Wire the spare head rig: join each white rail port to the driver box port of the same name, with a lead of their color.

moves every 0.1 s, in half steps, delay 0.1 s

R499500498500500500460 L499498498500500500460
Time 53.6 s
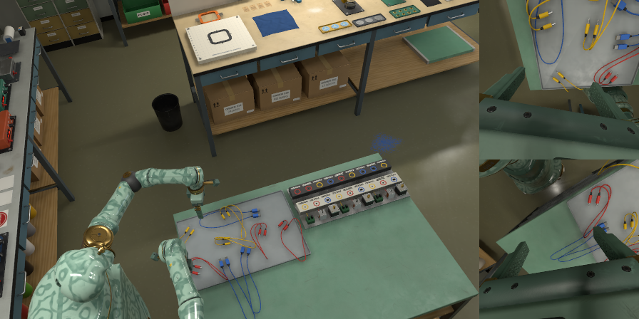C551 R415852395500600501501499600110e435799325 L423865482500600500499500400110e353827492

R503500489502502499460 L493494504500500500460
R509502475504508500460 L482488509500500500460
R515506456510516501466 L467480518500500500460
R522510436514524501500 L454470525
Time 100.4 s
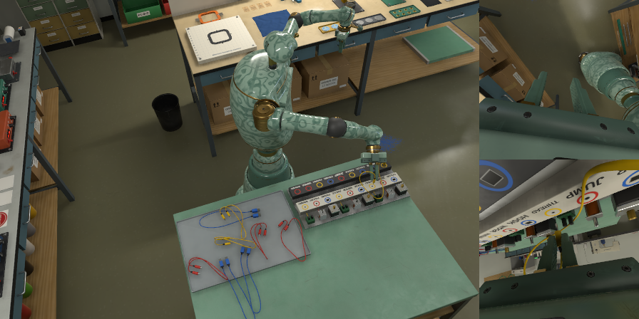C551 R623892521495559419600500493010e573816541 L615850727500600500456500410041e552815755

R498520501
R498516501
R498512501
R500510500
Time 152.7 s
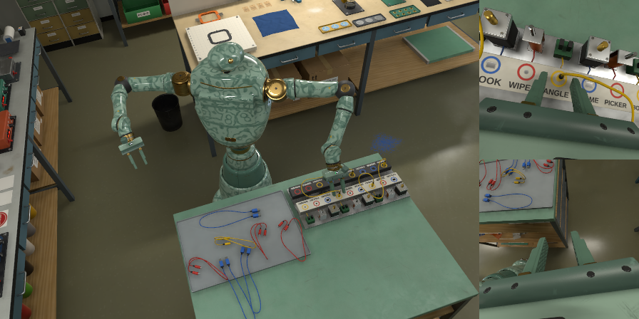C551 R349857535535571439413501451040e320817642 L582900510517581444404501472040e593813596

R587524430493442492500 L496470514
R590522427490438490500 L493450522
R588522428489440488500 L488436525500502500500e502472546
R579520435488450486500e538526384 L478418519498510501500
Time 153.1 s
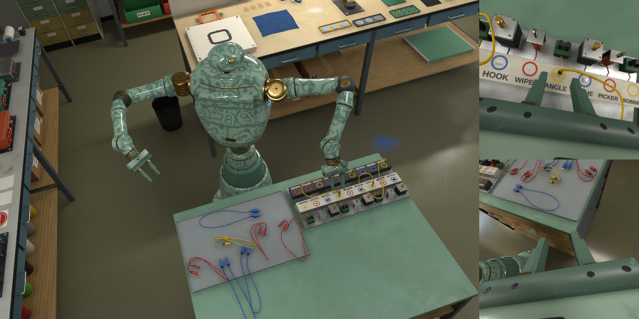C551 R367862520562565456440503420040e321820619 L581892513517581444404501472040e593809600

R566518446489462488500 L470406507496518502500
R546512459490476494500 L453406493496524502500
R533510473494486497500 L436416482494528501500
R515504485 L419430471494532501500
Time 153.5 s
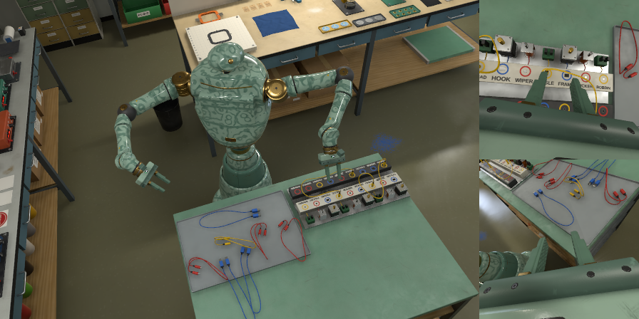C551 R379866510576558469462500408040e329825599 L573874514509580441401499485040e593802609

R504502495 L410444467492534502500
R500498500500500500500 L401456465490534503500e503528464
L400464465489532501500
L397466465489530501500
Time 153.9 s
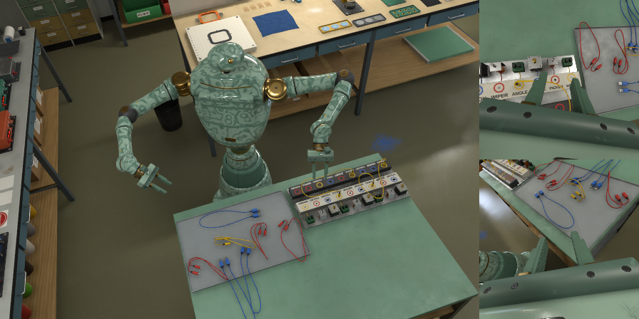C551 R381866508576557470464500407040e331826596 L554862507493576436400498509040e593804604

R498502501 L402472466489528501500
L414474471491522500500
L428478475493516499500
L448482483494510501500
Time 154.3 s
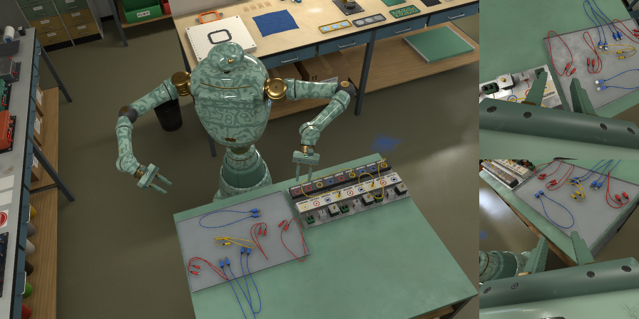C551 R381866508576557470463500407040e331826596 L535857500482572433404500526040e592811593

L464488488496506502500
L481494494498504501500
L493496499
hold
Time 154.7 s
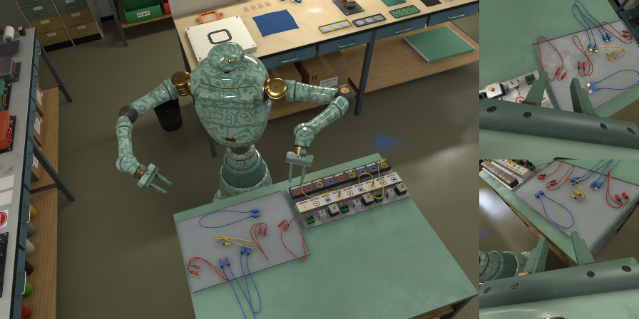C551 R381866508576557470463500407040e331826596 L528855498478571433405500531040e591815586

hold
B500500501
B500502508
B499505521
B498509536
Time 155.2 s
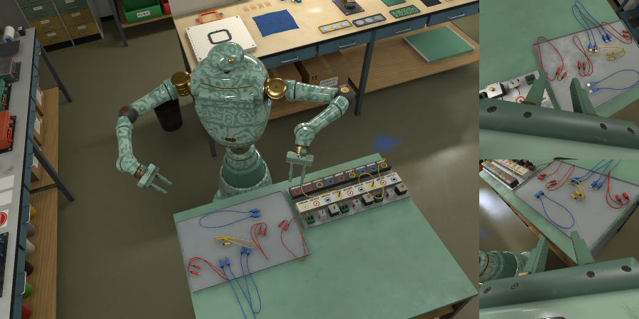C551 R381866508577557471464500407040e332826595 L529855498479571433405500530040e591815587

B496512549
B496515561
B495516569
B495517575
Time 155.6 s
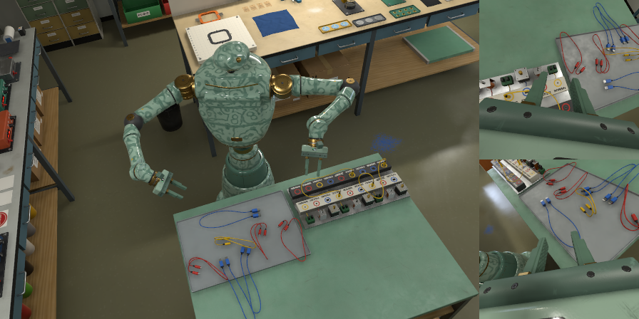C551 R404866499580557481477500403040e343826579 L551855509488571430401500517040e601815605

B494518575
B495518574
B495516568
B496514561
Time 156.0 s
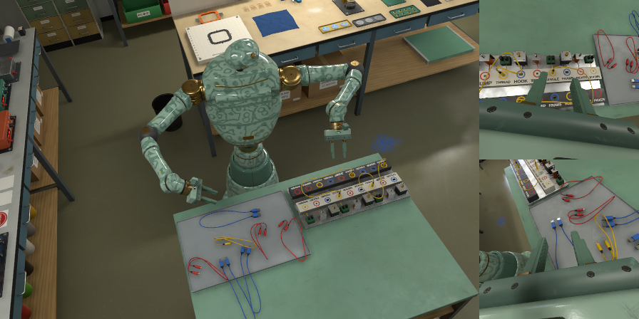C551 R442866491582557499498500400040e365826556 L584855532503571429400500496040e612815637

B497512548
B498509535
B499505521
hold
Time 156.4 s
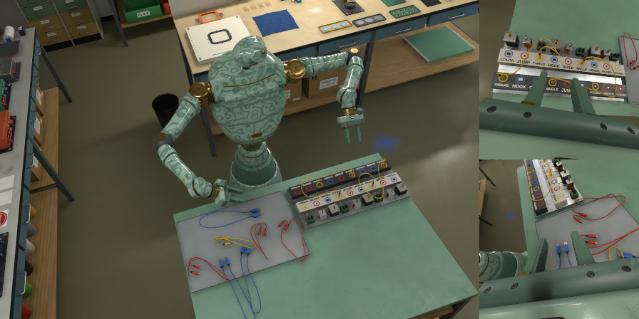C551 R469866490581557511513500401040e383826543 L603855552513571430402500481040e615815660

hold
hold
hold
hold
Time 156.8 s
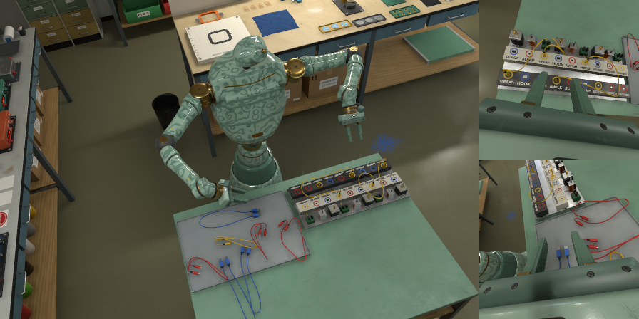C551 R471866490581557512514500401040e385826542 L604855554514571431402500480040e615815662

hold
hold
R511504503
R522512507
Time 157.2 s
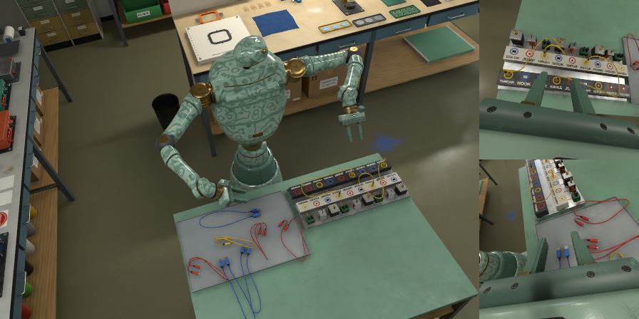C551 R471866490581557512514500401040e385826542 L604855554514571431402500480040e615815662

R524536507
R517560507500502500500
R511582503
R505590502
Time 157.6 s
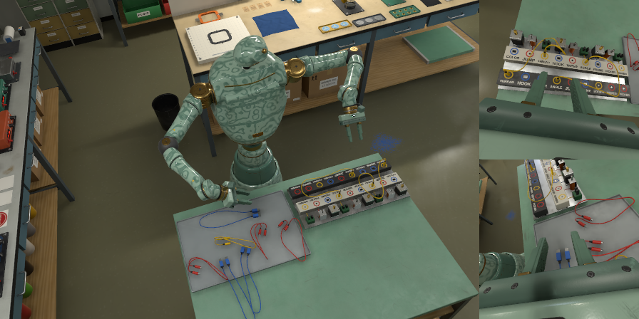C551 R475874491581557512514500401040e387830541 L604855554514571431402500480040e615815662

R504588503500502500500
R502574499
R500554500
R500536500
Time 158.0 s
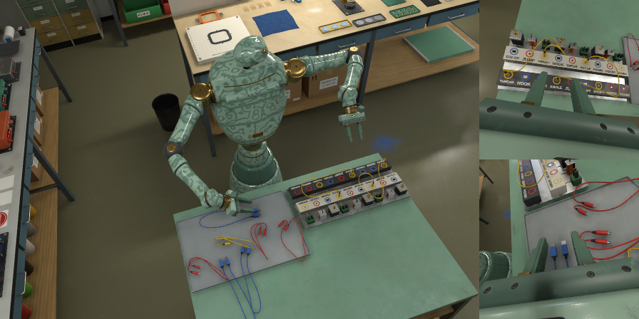C551 R476891491581557511513500401040e391839541 L604855554514571431402500480040e615815662

R501518502
hold
hold
hold
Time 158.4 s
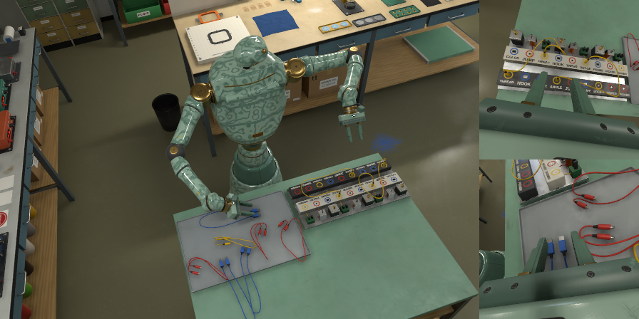C551 R476897492581557511513500401040e393841542 L604855554514571431402500480040e615815662

R503510501500500500481
R505522502
R510532501
R512536501497502499500
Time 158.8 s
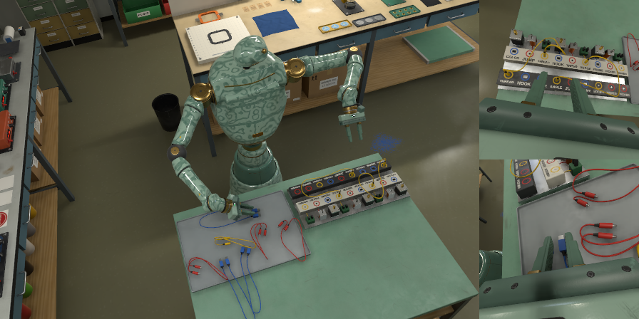C551 R477900492581557511513500401021e394843542 L604855554514571431402500480040e615815662

R510534501
R508526502
hold
hold
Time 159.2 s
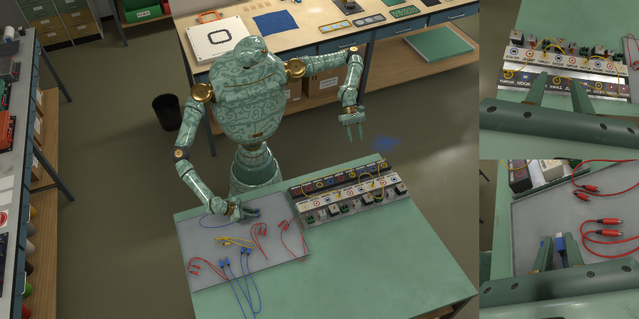C551 R479906492581557510512499401021e397847542 L604855554514571431402500480040e615815662

hold
hold
R500504500
R501508502502500499500
R499514503
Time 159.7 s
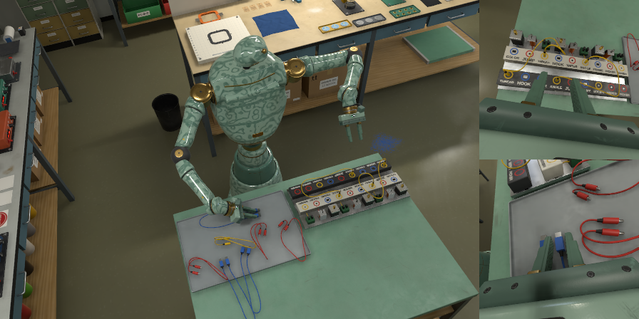C551 R479907492581557510512499401021e397847542 L604855554514571431402500480040e615815662

R499518503
R498522501
R501522502
hold
